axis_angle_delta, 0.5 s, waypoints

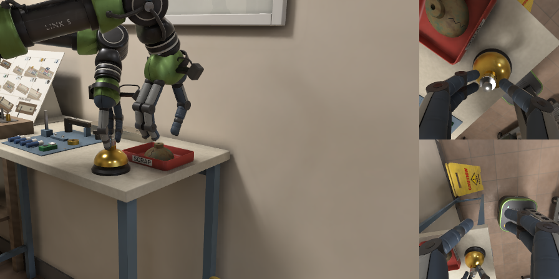R 456 -372 1036, -7 0 -100, -99 -14 7, 50, tips 0 -34 145, 12 33 146, -12 33 147. L 495 -117 960, 9 8 -99, -73 -67 -12, 31, tips 0 25 146, 12 -24 147, -12 -24 147. Base. Camera 12 -927 1196, 70 68 -24, 70 -71 4

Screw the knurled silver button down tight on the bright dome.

right position: 0.0 0.0 0.0; gripper: 5.0; thumb: 0.0 0.0 0.0; index: 0.0 0.0 0.0; middle: 0.0 0.0 0.0
left position: 0.0 -0.1 0.0; rotation: -0.02 0.01 1.00 31.8; gripper: 3.1; thumb: 0.0 -0.1 0.0; index: 0.0 0.0 0.0; middle: 0.0 0.0 0.0
base: 0.0 0.0 0.0
